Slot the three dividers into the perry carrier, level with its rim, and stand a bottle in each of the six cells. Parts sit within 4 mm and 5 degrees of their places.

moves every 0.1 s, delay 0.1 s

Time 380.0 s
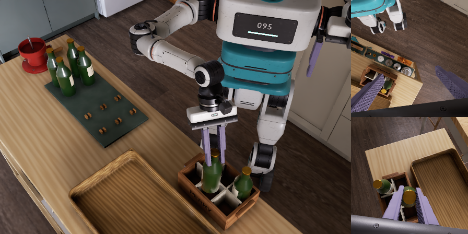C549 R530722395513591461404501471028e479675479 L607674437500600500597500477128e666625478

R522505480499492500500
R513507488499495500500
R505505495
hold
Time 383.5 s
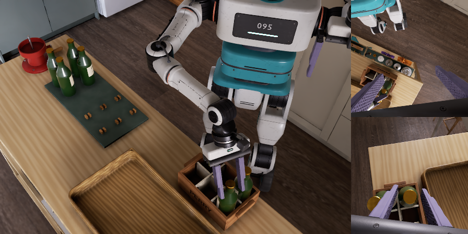C549 R539745388516591461408500462057e485687475 L607674437500600500597500477128e666625478

hold
R501489500
R499477501
R488469510500503500500
R476469520500507500500
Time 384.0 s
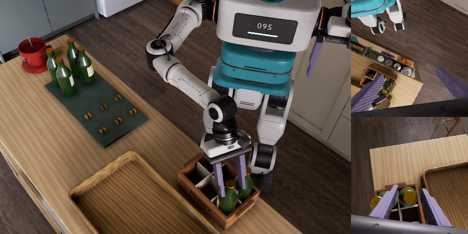C549 R539738388516591461407500462057e482683476 L607674437500600500597500477128e666625478

R467476528500510500500
R462486533501511500500
R460494535501511500500
R459498536501511500500
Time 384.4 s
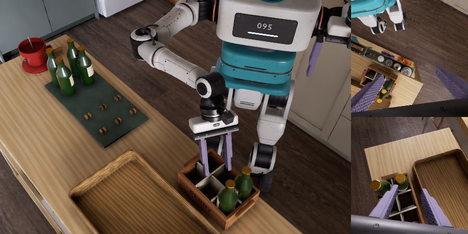C549 R524729401510590459403500476057e466679487 L607674437500600500597500477128e666625478

R458500536501512500500
R458501536501512500500
R458501537501512500500e473499537
R458501536501512500500e476498538
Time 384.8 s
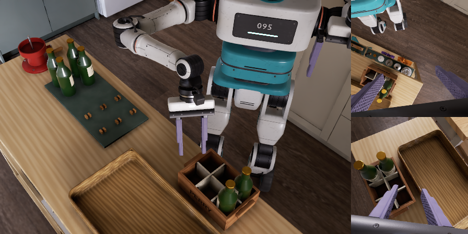C549 R505729417503590457400500494057e453680503 L607674437500600500597500477128e666625478

R459501536501512500500e479499539
R459501537501512500500
R458500536501512500500
R459500536501511501500
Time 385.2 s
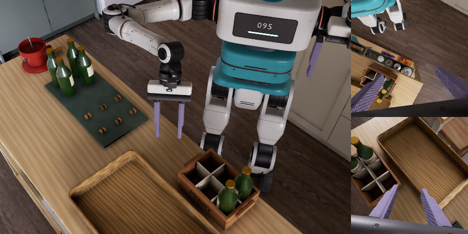C549 R487729433495591458401501513057e444680522 L607674437500600500597500477128e666625478

R459501536501511501500
R459500536500512500500
R459500536500512500500
R459500536501512500500
